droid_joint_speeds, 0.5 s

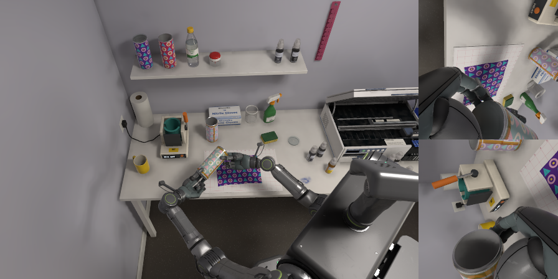R joints 5 1 101 52 -39 91, 673 -128 265, 53 78 32, 69 -19 -70, 69, tips 19 13 148, 28 99 149, 7 99 149, -12 52 66, -26 50 61. L joints 32 4 69 71 -84 96, 680 -12 239, -2 -97 23, -10 24 97, 68, tips 18 -12 148, 28 -97 149, 7 -99 149, -12 -47 75, -25 -47 68. Torso joints 858. Camera 114 465 1446, 45 -43 -79, -72 -70 -3

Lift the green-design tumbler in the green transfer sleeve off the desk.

[0.00, 0.00, 0.00, 0.00, 0.00, -0.01, 0.35, -0.007, -0.077, 0.012, 0.002, 0.043, 0.005, -0.001, 0.040, 0.008, 0.000, 0.000, 0.000, 0.000, 0.000, 0.000, 0.00, 0.00, 0.00, 0.00, 0.00, 0.00, 0.54, 0.000, -0.002, -0.001, 0.000, 0.003, -0.001, 0.000, 0.003, 0.000, 0.000, -0.002, -0.008, -0.002, -0.002, -0.009, 0.000]
